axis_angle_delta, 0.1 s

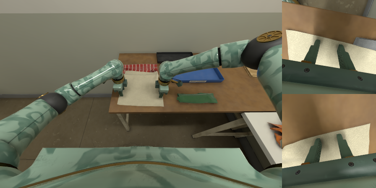R 478 -130 14, 0 -2 -100, -100 5 0, 37. L 491 129 14, 0 1 -100, 100 -6 0, 42. Base. Head 0 58. Camera 139 0 546, 53 0 -85, 0 -100 0

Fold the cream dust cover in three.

right position: 0.3 0.0 -0.3; rotation: 0.00 1.00 0.00 0.5; gripper: 2.7
left position: 0.3 0.0 -0.3; rotation: 0.00 1.00 0.00 0.5; gripper: 3.2
base: 0.0 0.0 0.0
head: 0.1 0.0
